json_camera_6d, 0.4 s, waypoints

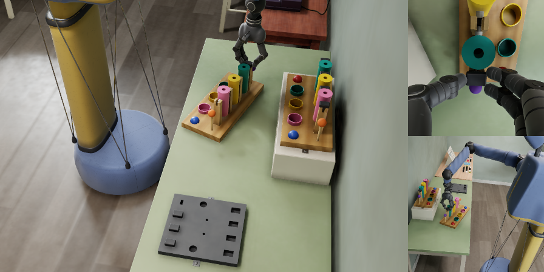R 189 -313 1991, -2 71 70, -85 -38 36, 29, tips 0 -26 176, 15 26 178, -15 25 178. Base. Camera 1353, 1 -71 -70
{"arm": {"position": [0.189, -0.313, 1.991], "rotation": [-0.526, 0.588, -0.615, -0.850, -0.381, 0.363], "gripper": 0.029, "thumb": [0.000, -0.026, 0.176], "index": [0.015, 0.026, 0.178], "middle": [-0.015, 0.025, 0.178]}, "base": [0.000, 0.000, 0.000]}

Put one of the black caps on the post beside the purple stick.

{"arm": {"position": [0.189, -0.309, 1.995], "rotation": [-0.526, 0.588, -0.614, -0.850, -0.380, 0.363], "gripper": 0.014, "thumb": [0.000, -0.019, 0.174], "index": [0.015, 0.019, 0.176], "middle": [-0.015, 0.020, 0.176]}, "base": [0.000, 0.001, 0.000]}
